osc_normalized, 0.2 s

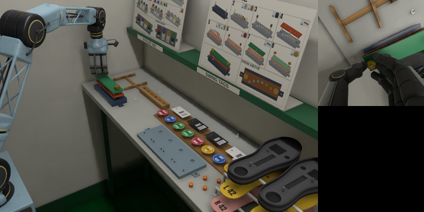R 704 395 102, 1 0 -100, -53 -85 0, 21, tips 0 -22 175, 30 13 176, 0 22 179, -30 11 176. Base. Camera 68 -1015 783, 50 70 -51, 81 -58 -1

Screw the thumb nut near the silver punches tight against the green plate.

[0.001, 0.000, -0.005, 0.002, -0.002, -0.025, 0.92, 0.000, -0.017, 0.009, 0.000, 0.000, 0.000, 0.000, 0.022, 0.005, 0.000, 0.000, 0.000, 0.000, 0.000, 0.000]
